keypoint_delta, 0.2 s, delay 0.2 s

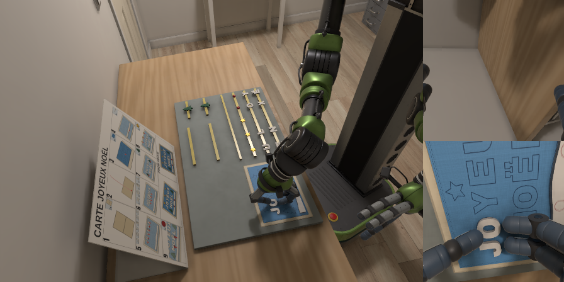R 111 751 402, 7 100 1, 98 -7 16, 18, tips 0 -18 130, 12 17 131, -12 17 131. L 285 633 265, -85 34 -40, 31 94 15, 126, tips 0 75 145, 12 -74 147, -12 -74 147. Base. Camera 776, -7 76 65, 100 9 0

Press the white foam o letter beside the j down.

R497510499512499503503498501t500500500i500500500m500500500 L500500500t500500500 B500500500
